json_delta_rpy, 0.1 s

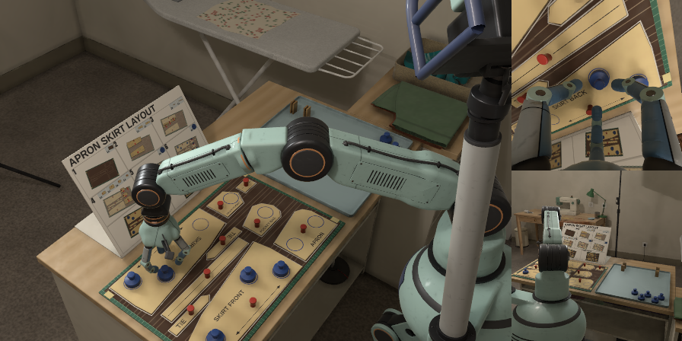R 544 376 73, 0 -1 -100, 87 49 -1, 50, tips 0 -33 147, 29 17 146, -28 17 147. Base. Camera -141 919 1126, 45 -60 -67, -80 -60 0

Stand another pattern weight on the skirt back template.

{"arm": {"position": {"x": -5.0, "y": -16.3, "z": 9.0}, "rotation": {"roll": 0.2, "pitch": 0.1, "yaw": -1.2}, "grip": 0.36}}
